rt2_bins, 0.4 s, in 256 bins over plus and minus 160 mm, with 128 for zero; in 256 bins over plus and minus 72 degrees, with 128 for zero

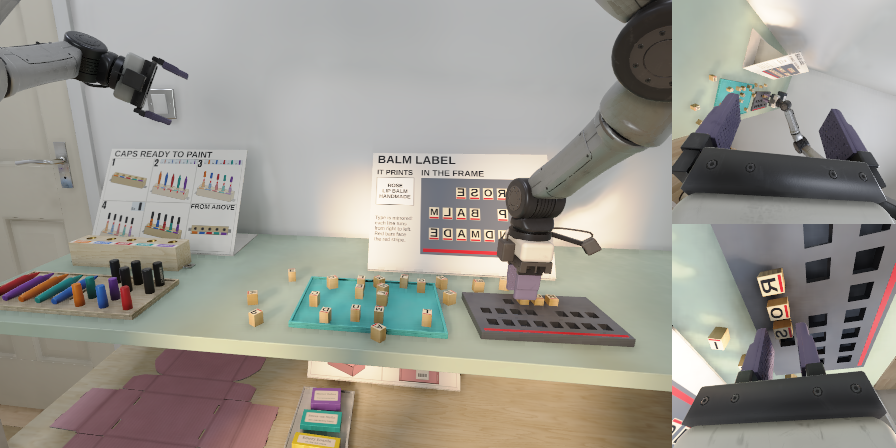R 305 -398 842, 0 0 -100, -95 -30 0, 29. L 224 328 1194, 62 -66 -42, 27 -33 91, 94. Base. Camera -434 -331 1151, 89 38 -27, 39 -92 0

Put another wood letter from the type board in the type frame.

0 119 160 138 128 128 126 167 128 128 128 128 128 128 0 128 128 128
